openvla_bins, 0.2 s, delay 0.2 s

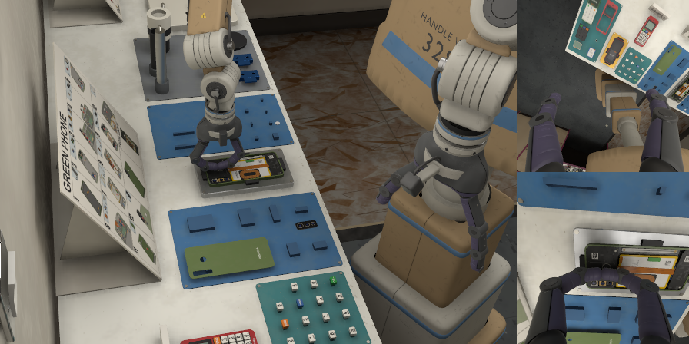R -85 -5 1546, -6 72 69, 97 -13 22, 0, tips 0 -9 130, 0 4 131. L 218 70 927, -6 72 69, -69 -53 49, 126, tips 0 75 146, 0 -74 147. Base. Camera 1096, 6 -72 -69

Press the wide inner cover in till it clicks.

128 131 131 128 128 128 0 128 129 128 128 127 128 129 128 128 128 128 128 255 128 128 128 128 128 128 128 128 128
